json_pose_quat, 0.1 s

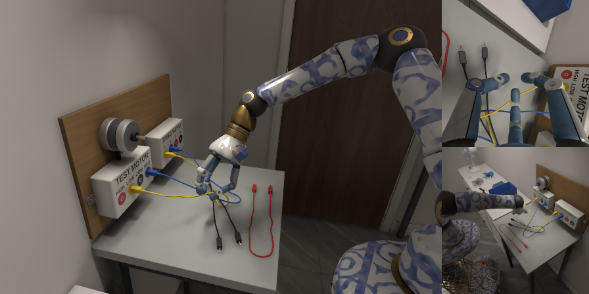R 549 85 119, 12 61 -78, 93 21 31, 25, tips 0 -20 147, 18 10 147, -18 10 147. Camera 206 516 505, 52 -74 -43, -81 -58 2
{"arm": {"position": [0.549, 0.085, 0.119], "rotation": [0.135, -0.550, -0.767, -0.302], "gripper": 0.025, "thumb": [0.000, -0.020, 0.147], "index": [0.018, 0.010, 0.147], "middle": [-0.018, 0.010, 0.147]}}

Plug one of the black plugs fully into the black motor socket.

{"arm": {"position": [0.539, 0.077, 0.114], "rotation": [0.168, -0.471, -0.813, -0.299], "gripper": 0.026, "middle": [-0.019, 0.011, 0.147]}}
